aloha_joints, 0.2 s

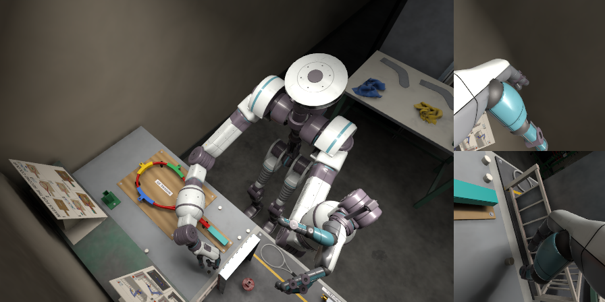R joints 60 15 -48 74 80 -76 -98, 732 87 80, 35 26 -90, -61 79 0, 21, tips 22 29 153, 23 87 155, 9 54 93. L joints 87 12 14 107 24 -100 101, 714 324 905, 69 -70 16, -71 -63 31, 119, tips 21 14 152, 30 -130 154, 6 -130 154. Torso joints 549. Base. Camera 961 322 1596, -44 -35 -83, -68 73 5
[1.516, 0.202, 0.244, 1.869, 0.428, -1.750, 1.768, 1.00, 0.021, 0.014, 0.152, 0.030, -0.130, 0.154, 0.006, -0.130, 0.154, 1.039, 0.264, -0.846, 1.294, 1.404, -1.333, -1.714, 0.18, 0.022, 0.029, 0.153, 0.023, 0.087, 0.155, 0.009, 0.054, 0.093, 0.549, 0.000, 0.000, 0.000]

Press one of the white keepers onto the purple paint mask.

[1.517, 0.202, 0.244, 1.870, 0.428, -1.751, 1.769, 1.00, 0.021, 0.013, 0.152, 0.030, -0.130, 0.154, 0.006, -0.130, 0.154, 1.021, 0.256, -0.844, 1.297, 1.342, -1.259, -1.622, 0.18, 0.022, 0.029, 0.153, 0.022, 0.088, 0.155, 0.009, 0.054, 0.093, 0.549, 0.000, 0.000, 0.000]
